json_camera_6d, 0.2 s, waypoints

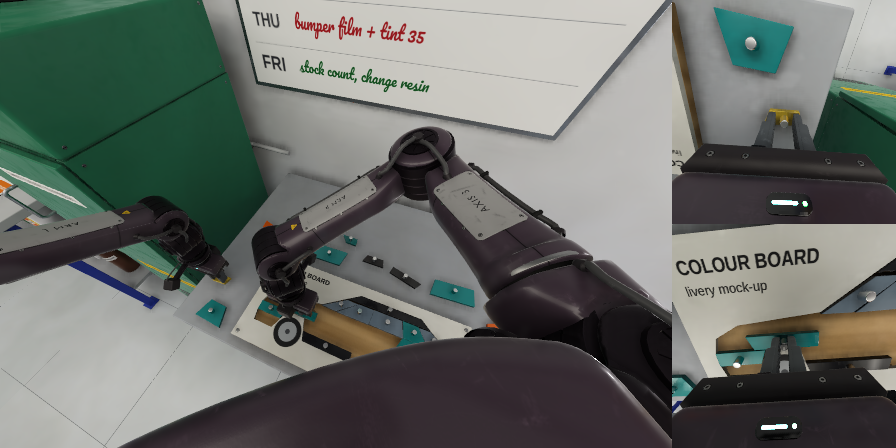R -101 229 612, 0 60 80, 93 29 -22, 11. L -353 158 682, 0 61 80, -95 -26 19, 24. Base. Camera 649, 0 -61 -79
{"right": {"position": [-0.101, 0.229, 0.612], "rotation": [0.368, -0.741, 0.562, 0.930, 0.294, -0.221], "gripper": 0.011}, "left": {"position": [-0.353, 0.158, 0.682], "rotation": [-0.320, 0.754, -0.574, -0.947, -0.255, 0.193], "gripper": 0.024}, "base": [0.000, 0.000, 0.000]}

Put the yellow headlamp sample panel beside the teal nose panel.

{"right": {"position": [-0.101, 0.229, 0.613], "rotation": [0.367, -0.738, 0.566, 0.930, 0.288, -0.228], "gripper": 0.024}, "left": {"position": [-0.353, 0.158, 0.682], "rotation": [-0.320, 0.748, -0.581, -0.947, -0.255, 0.194], "gripper": 0.000}, "base": [0.000, 0.000, 0.000]}
